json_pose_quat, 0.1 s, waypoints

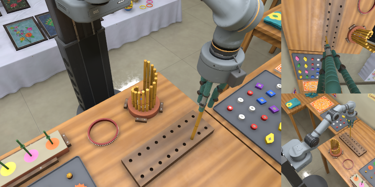R 714 -19 249, 0 0 -100, -71 -70 0, 24. Base. Camera 879 -428 752, -49 44 -75, 67 74 -1
{"arm": {"position": [0.714, -0.019, 0.249], "rotation": [0.001, -0.923, 0.385, 0.000], "gripper": 0.024}, "base": [0.000, 0.000, 0.000]}

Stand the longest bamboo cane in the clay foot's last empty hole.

{"arm": {"position": [0.715, -0.019, 0.249], "rotation": [0.001, -0.923, 0.385, -0.006]}}
